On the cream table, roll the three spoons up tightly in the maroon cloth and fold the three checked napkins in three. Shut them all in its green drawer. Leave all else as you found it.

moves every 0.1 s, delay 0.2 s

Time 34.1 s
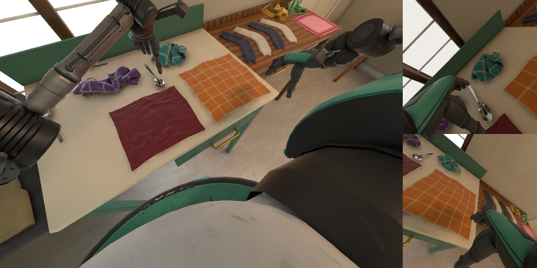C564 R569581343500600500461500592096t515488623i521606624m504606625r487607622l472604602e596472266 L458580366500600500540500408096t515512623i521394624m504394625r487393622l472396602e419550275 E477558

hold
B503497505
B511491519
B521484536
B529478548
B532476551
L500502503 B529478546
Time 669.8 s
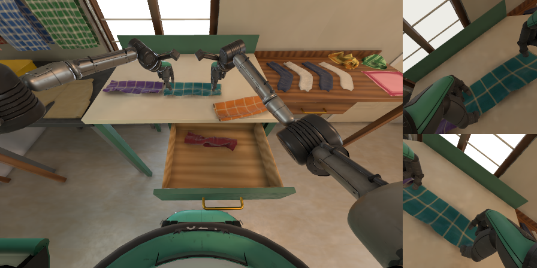C555 R511594391489599500494499600025t516519625i515575626m506544575r490540566l479539560e558563292 L460595393512599500492501400025t515481624i515426625m506457575r490460566l478461560e409534295 E500548

L499504508
hold
hold
R500500500
hold
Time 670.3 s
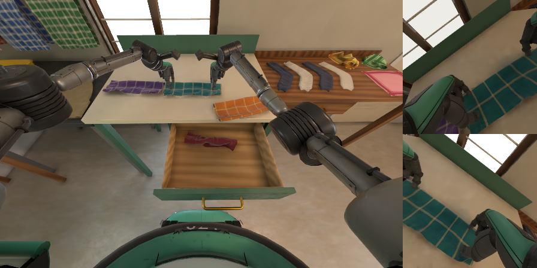C555 R511597397490599499494500600025t516519625i515575626m506544575r490540566l479539560e552557295 L459598399511599499493500400025t515481624i515426625m506457575r490460566l478461560e418537298 E500548

hold
L499500500
L499499500
hold
hold
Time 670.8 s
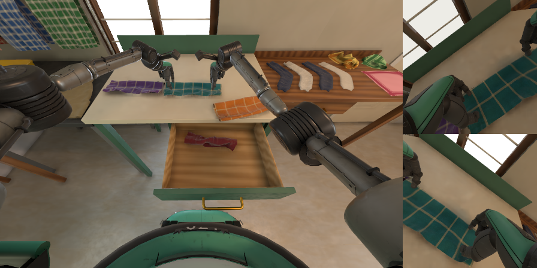C555 R511597397490599500494500600025t516519625i515575626m506544575r490540566l479539560e551557295 L459598399511599499493500400025t515481624i515426625m506457575r490460566l478461560e418537298 E500548

L501500500
R500503500 L501503500
R500506500 L501506501500501501500
R499508499 L501507501
R499508499 L501507501
R500508500 L501508501
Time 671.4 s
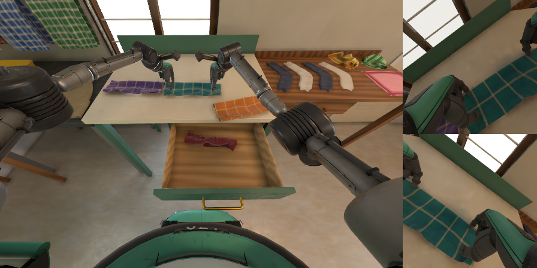C555 R511599397490599500494500600025t516519625i515575626m506544575r490540566l479539560e551557295 L459599399511599499492500400025t515481624i515426625m506457575r490460566l478461560e419538298 E500548

R500507500 L501507501
R500504500 L500504501
L500501500
hold
hold
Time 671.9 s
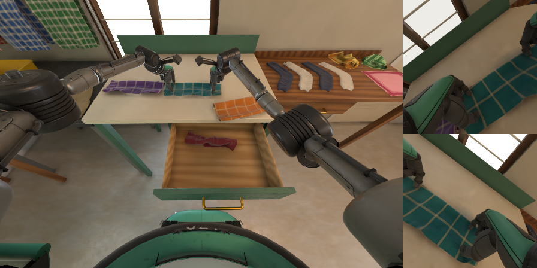C555 R511602397490599500494500600025t516519625i515575626m506544575r490540566l479539560e551558295 L460603400510599499492500400025t515481624i515426625m506457575r490460566l478461560e421539298 E500548

hold
R500500500
R500501500 L500501500
R500502500 L500502500
R500502499 L501503500
R499503499 L501503500
L501503499
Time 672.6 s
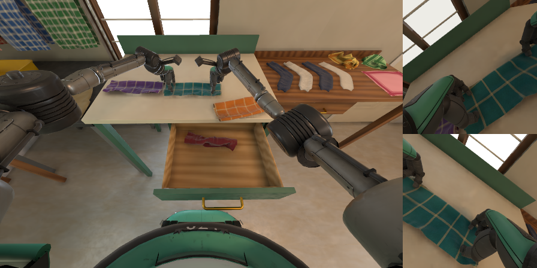C555 R511603397490599500494500600025t516519625i515575626m506544575r490540566l479539560e550558295 L460604400510599499492500400025t515481624i515426625m506457575r490460566l478461560e421540298 E500548

R500503500499500500500 L500504499
R500504500
Rt500502500i500497500 Lt500498500i500502500
Rt500506499i501494499m500500499 Lt500495500i500504500m500500499
Rt500512498i501489498m500500497r500500497l500500497 L500504500t501490499i501509499m500500497r500500497l501499498
